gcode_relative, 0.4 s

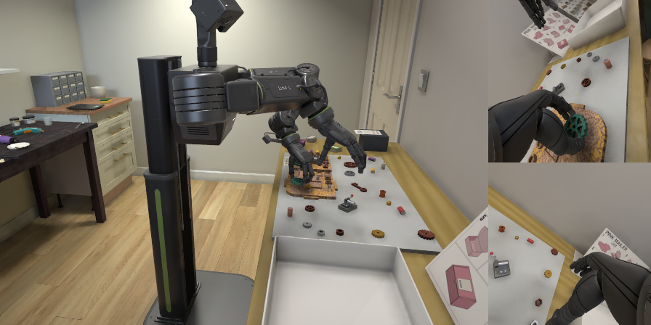R 459 -284 1017, 0 1 -100, 98 -20 0, 81, tips 13 -10 103, 18 89 104, 3 90 105, -11 90 102, -24 88 86. L 364 -61 878, 0 0 -100, -78 63 0, 38, tips 12 -13 105, 20 -62 106, 6 -64 104, -9 -36 47, -18 -35 43. Base. Camera 348 -1101 1314, -15 93 -35, 99 16 0

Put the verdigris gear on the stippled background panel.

T2 G91 G1 X-0.4 Y-0.2 Z-14.4 A0.0 B0.0 C0.0 S23.0
